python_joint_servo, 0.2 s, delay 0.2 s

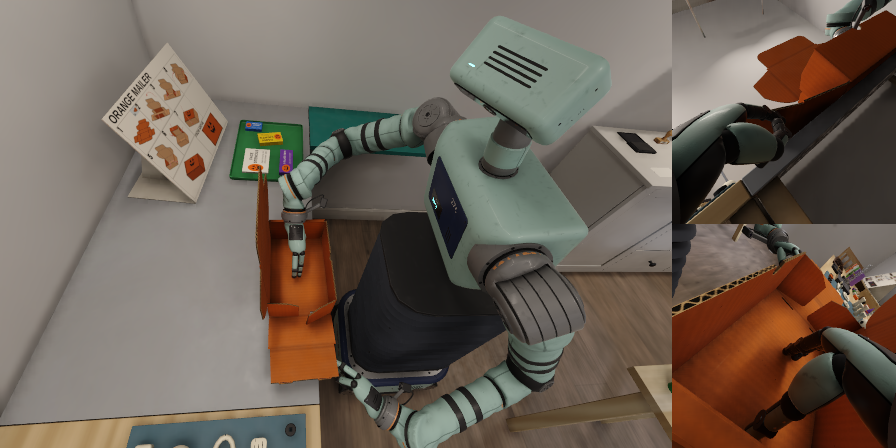R joints 50 38 -46 108 95 -80 -6, 425 -28 772, 1 3 -100, -1 100 3, 81, tips 12 -11 103, 18 86 105, 3 90 104. L joints -24 7 15 112 138 -61 -90, 337 260 739, 72 -45 -53, -46 28 -85, 0, tips 27 -66 79, 24 -91 102, 5 -33 53. Torso joints 174. Base. Camera 454 410 1486, -16 -61 -78, -99 7 14
right.servo_j([0.879, 0.666, -0.800, 1.893, 1.655, -1.397, -0.109])
right.gripper.move(0.081)
right.move_thumb(0.012, -0.011, 0.103)
right.move_index(0.018, 0.086, 0.105)
right.move_middle(0.003, 0.090, 0.104)
left.servo_j([-0.415, 0.125, 0.267, 1.958, 2.406, -1.062, -1.565])
left.gripper.move(0.000)
left.move_thumb(0.027, -0.066, 0.079)
left.move_index(0.024, -0.091, 0.102)
left.move_middle(0.005, -0.033, 0.053)
torso.move(0.174)
base.move(0.000, 0.000, 0.000)

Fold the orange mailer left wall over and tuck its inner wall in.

right.servo_j([0.877, 0.658, -0.810, 1.874, 1.649, -1.400, -0.116])
right.gripper.move(0.072)
right.move_thumb(0.012, -0.007, 0.105)
right.move_index(0.018, 0.087, 0.106)
right.move_middle(0.003, 0.088, 0.105)
left.servo_j([-0.385, 0.457, 0.237, 2.182, 2.182, -0.919, -1.151])
left.move_thumb(0.028, -0.065, 0.080)
left.move_index(0.024, -0.092, 0.102)
